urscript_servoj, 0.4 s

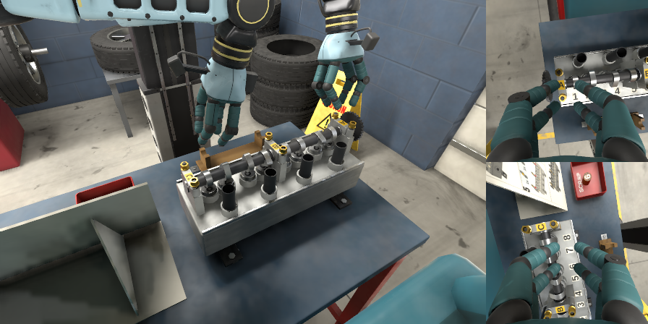R joints 86 17 -96 97 -94 100 91, 409 -61 220, -6 -29 -95, -98 19 0, 20, tips 19 -18 131, 19 18 131, -19 18 131, -19 -18 131. L joints 108 69 -121 131 -113 64 -31, 434 233 223, 33 -5 -94, -14 -99 0, 21, tips 19 18 131, 19 -19 131, -19 -18 131, -19 18 131. Torso joints 803. Base. Camera 796 -202 509, -66 35 -66, 48 88 0
servoj([1.5036, 0.3002, -1.6790, 1.6873, -1.6441, 1.7508, 1.5908]) # right
rq_move(210) # right
set_thumb([0.019, -0.018, 0.131]) # right
set_index([0.019, 0.018, 0.131]) # right
set_middle([-0.019, 0.018, 0.131]) # right
set_ring([-0.019, -0.018, 0.131]) # right
servoj([1.8805, 1.2029, -2.1204, 2.2836, -1.9657, 1.1092, -0.5398]) # left
rq_move(207) # left
set_thumb([0.019, 0.018, 0.131]) # left
set_index([0.019, -0.019, 0.131]) # left
set_middle([-0.019, -0.018, 0.131]) # left
set_ring([-0.019, 0.018, 0.131]) # left
set_torso([0.803])
set_base([0.000, 0.000, 0.0000])

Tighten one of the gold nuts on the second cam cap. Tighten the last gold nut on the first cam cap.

servoj([1.5741, 0.2664, -1.7553, 1.8524, -1.8163, 1.6106, 0.8411]) # right
rq_move(208) # right
servoj([1.8088, 0.9139, -2.0344, 2.1637, -1.9508, 1.4427, 0.5328]) # left
set_middle([-0.019, -0.019, 0.131]) # left
